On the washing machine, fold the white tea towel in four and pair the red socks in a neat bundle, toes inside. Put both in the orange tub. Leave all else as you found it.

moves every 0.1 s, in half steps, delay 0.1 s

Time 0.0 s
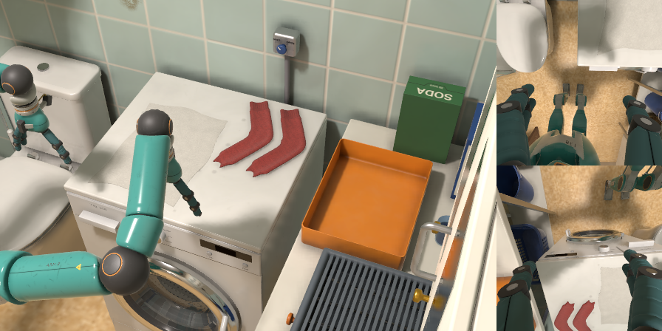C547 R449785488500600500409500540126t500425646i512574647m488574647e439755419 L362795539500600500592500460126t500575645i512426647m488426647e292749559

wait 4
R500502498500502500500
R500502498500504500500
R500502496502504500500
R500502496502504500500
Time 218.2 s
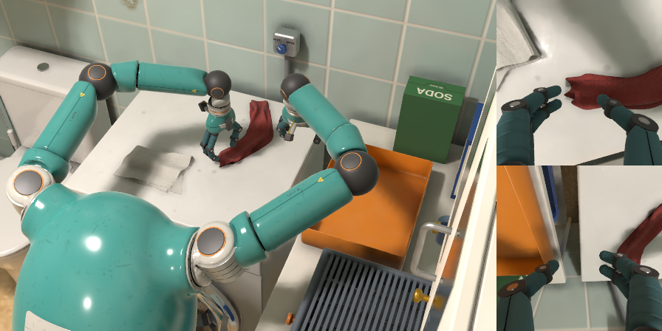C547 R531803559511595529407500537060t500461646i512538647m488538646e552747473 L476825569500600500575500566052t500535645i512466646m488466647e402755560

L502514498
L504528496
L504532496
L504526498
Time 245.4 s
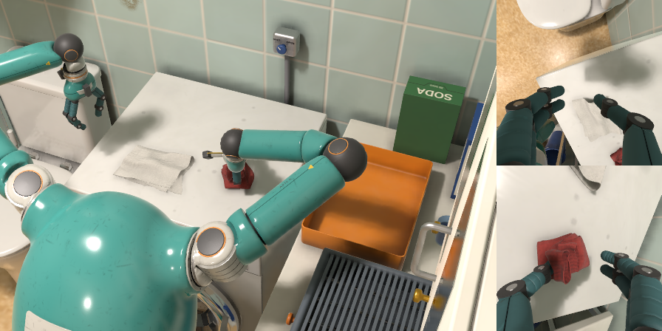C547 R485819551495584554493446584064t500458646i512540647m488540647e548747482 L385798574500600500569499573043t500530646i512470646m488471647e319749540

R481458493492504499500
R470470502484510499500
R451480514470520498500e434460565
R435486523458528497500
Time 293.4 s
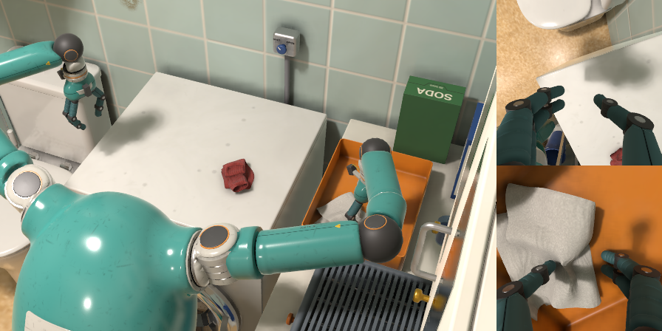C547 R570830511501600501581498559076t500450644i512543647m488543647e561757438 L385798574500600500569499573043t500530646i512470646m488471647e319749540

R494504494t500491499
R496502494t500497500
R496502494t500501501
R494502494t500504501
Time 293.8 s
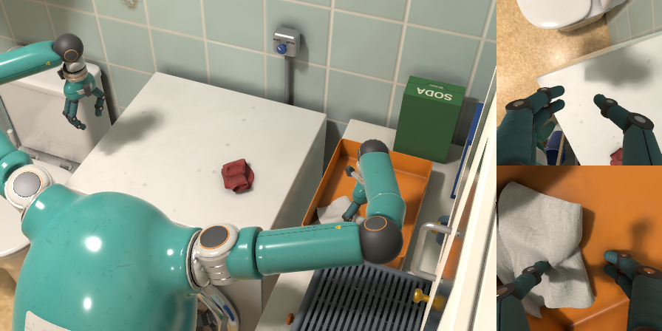C547 R569830510501600501581498559084t500443644i512544647m488544647e561757437 L385798574500600500569499573043t500530646i512470646m488471647e319749540

R494502494t500506501
R494502494t500506501
R496502494t500506501
R496504494t500505501
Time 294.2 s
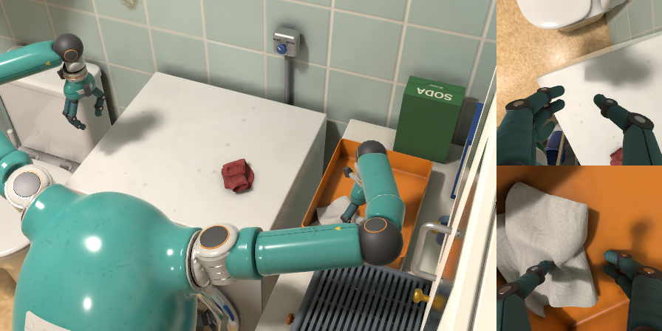C547 R568830509501600501581499559077t500450645i512544647m488544647e560757436 L385798574500600501569499573043t500530646i512470646m488471647e319748540

R496504496t500505501
R498504496
R500504498t500503500
hold
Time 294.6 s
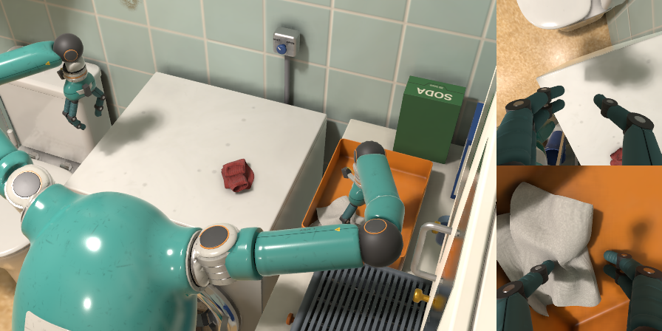C547 R567830508501600501581499559073t500454645i512544647m488544647e560757435 L385798574500600501569499573043t500530646i512470646m488471647e319748540

Rt500502500
R502504502502498498500
R509504509502486496500
R517502517504472496500
R522502523504464496500
R522502523504462496500t500503500
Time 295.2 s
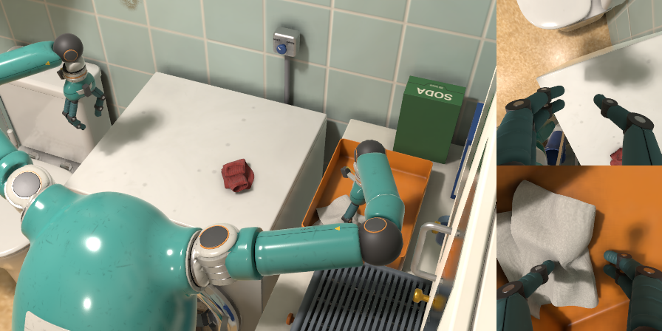C547 R569829510502600502574497567073t500454645i512544647m488544647e560757436 L385798574500600501569499573043t500530646i512470646m488471647e319749540

R522502523502462498500
R520500521502466498500
R511484511502476498500
R502464498
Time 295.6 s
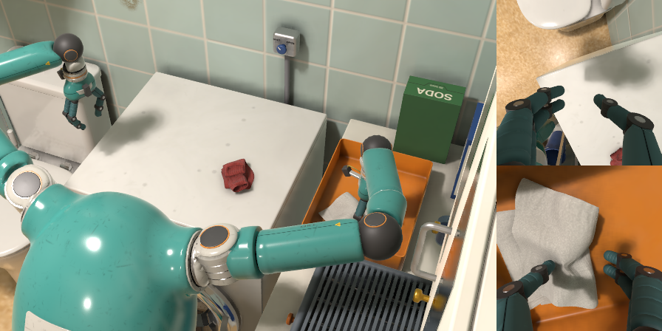C547 R573829515502600504554496584072t500455645i512544647m488544647e561758440 L385798574500600501569499573043t500530646i512470646m488471647e319749540

R495448490t500500501
R493444490500498500500t500498500
R493450492
R495460492500500500500
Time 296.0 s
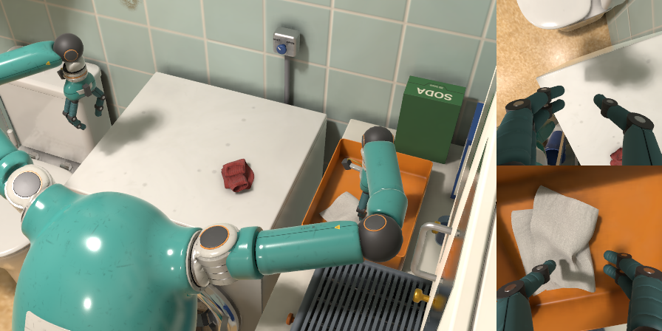C547 R572818513503600504549495587072t500455646i512544647m488544647e560756437 L385798574500600501569499573043t500530646i512470646m488471647e319748540

R498478494
hold
hold
hold
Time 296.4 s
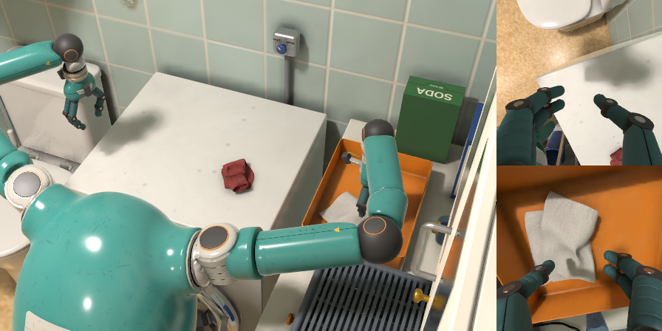C547 R572814512503600504549495587072t500455645i512544647m488544647e560755436 L385798574500600501569499573043t500530646i512470646m488471647e319748540

R489502517494514504500t500508500i500492500m500492500
R476504534487528511500t500512500i500488500m500488500e502494558
R469506544485534513500t500512500i500488500m500488500
R469506542485534513500t500508499i500494499m500494499
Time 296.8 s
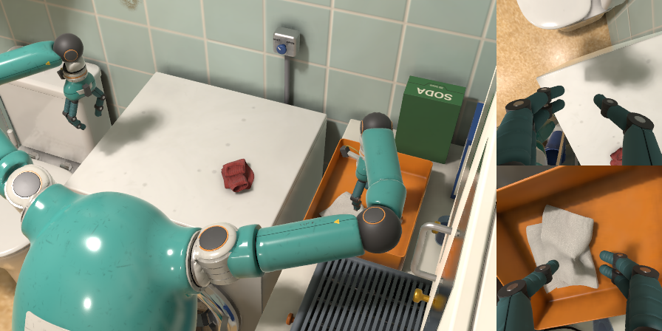C547 R568815517498600498560503580056t500463646i512536647m488536647e560755442 L385798574500600501569499573043t500530646i512470646m488471647e319748540

R470512534485532511500t500502500i500497500m500497500
R476512526489528509500t500509499i500493499m500493499
R481520515494520506500t500518495i500486497m500486497
R486524507498510502500t500499500i500501500m500501500
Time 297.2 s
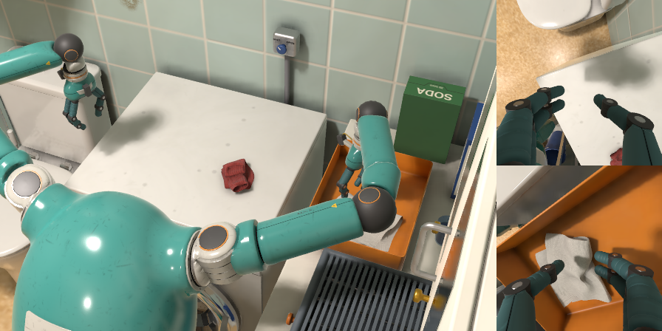C547 R562818524488599490577515562033t500476644i512526646m488526645e560756456 L385798574500600500569500573043t500530646i512470646m488471647e319748540

R492516501i500505501m500505501
hold
hold
R500500500
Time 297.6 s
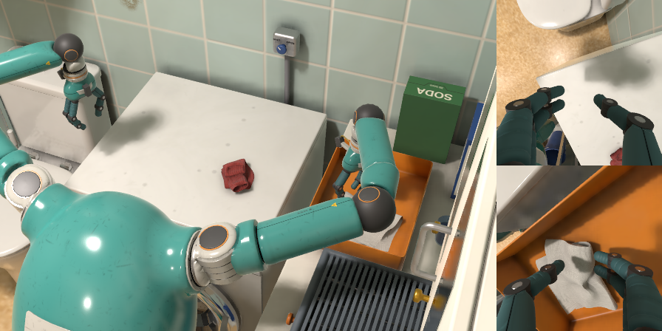C547 R561820524488599490577516561045t500469645i512530647m488531646e560757456 L385798574500600501569499573043t500530646i512470646m488471647e319748540

R498502500
R494508494
R491514491
R489518487
R489516487500498502500
